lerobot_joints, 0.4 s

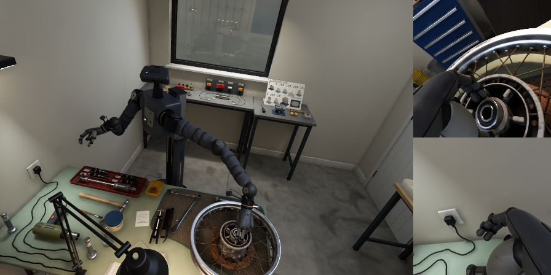R joints 26 17 -43 133 -22 -102 115, 518 -100 254, 71 41 -57, 50 -87 0, 47, tips 15 16 124, 24 77 125, 6 78 125, -10 40 66, -21 39 60. L joints 105 112 -116 36 126 -50 -41, 123 892 148, 9 -6 -99, -69 -73 -2, 54, tips 15 -12 124, 24 -81 125, 6 -82 125, -10 -41 66, -21 -39 59. Torso joints 693. Base. Camera 786 1260 1157, -59 -60 -54, -75 65 11
{"right_j1.pos": 25.8, "right_j2.pos": 17.2, "right_j3.pos": -43.1, "right_j4.pos": 132.9, "right_j5.pos": -21.9, "right_j6.pos": -102.5, "right_j7.pos": 114.8, "right_grip.pos": 49, "right_thumb_x.pos": 15.1, "right_thumb_y.pos": 15.8, "right_thumb_z.pos": 124.5, "right_index_x.pos": 23.6, "right_index_y.pos": 77.5, "right_index_z.pos": 125.5, "right_middle_x.pos": 6.4, "right_middle_y.pos": 77.9, "right_middle_z.pos": 125.3, "right_ring_x.pos": -9.9, "right_ring_y.pos": 40.2, "right_ring_z.pos": 65.8, "right_little_x.pos": -21.1, "right_little_y.pos": 38.8, "right_little_z.pos": 59.7, "left_j1.pos": 104.9, "left_j2.pos": 112.4, "left_j3.pos": -115.5, "left_j4.pos": 35.9, "left_j5.pos": 125.7, "left_j6.pos": -49.8, "left_j7.pos": -40.6, "left_grip.pos": 56, "left_thumb_x.pos": 14.9, "left_thumb_y.pos": -12.2, "left_thumb_z.pos": 124.1, "left_index_x.pos": 23.8, "left_index_y.pos": -81.2, "left_index_z.pos": 125.3, "left_middle_x.pos": 6.1, "left_middle_y.pos": -81.6, "left_middle_z.pos": 124.9, "left_ring_x.pos": -9.8, "left_ring_y.pos": -40.7, "left_ring_z.pos": 65.5, "left_little_x.pos": -20.9, "left_little_y.pos": -38.7, "left_little_z.pos": 59.4, "t1.pos": 693.3, "forward.pos": 0.0, "left.pos": 0.0, "turn_left.pos": 0.0}

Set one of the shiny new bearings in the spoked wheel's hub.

{"right_j1.pos": 25.8, "right_j2.pos": 17.2, "right_j3.pos": -43.1, "right_j4.pos": 132.9, "right_j5.pos": -21.9, "right_j6.pos": -102.5, "right_j7.pos": 114.8, "right_grip.pos": 49, "right_thumb_x.pos": 15.2, "right_thumb_y.pos": 15.6, "right_thumb_z.pos": 124.5, "right_index_x.pos": 23.5, "right_index_y.pos": 77.0, "right_index_z.pos": 125.5, "right_middle_x.pos": 6.4, "right_middle_y.pos": 77.9, "right_middle_z.pos": 125.2, "right_ring_x.pos": -10.0, "right_ring_y.pos": 40.2, "right_ring_z.pos": 65.6, "right_little_x.pos": -20.9, "right_little_y.pos": 38.8, "right_little_z.pos": 59.7, "left_j1.pos": 104.7, "left_j2.pos": 112.5, "left_j3.pos": -115.5, "left_j4.pos": 36.3, "left_j5.pos": 125.6, "left_j6.pos": -49.7, "left_j7.pos": -40.3, "left_grip.pos": 51, "left_thumb_x.pos": 14.9, "left_thumb_y.pos": -17.2, "left_thumb_z.pos": 124.1, "left_index_x.pos": 23.8, "left_index_y.pos": -77.2, "left_index_z.pos": 125.3, "left_middle_x.pos": 6.1, "left_middle_y.pos": -77.6, "left_middle_z.pos": 124.9, "left_ring_x.pos": -9.9, "left_ring_y.pos": -40.8, "left_ring_z.pos": 65.2, "left_little_x.pos": -21.2, "left_little_y.pos": -39.2, "left_little_z.pos": 59.2, "t1.pos": 693.3, "forward.pos": 0.0, "left.pos": 0.0, "turn_left.pos": 0.0}
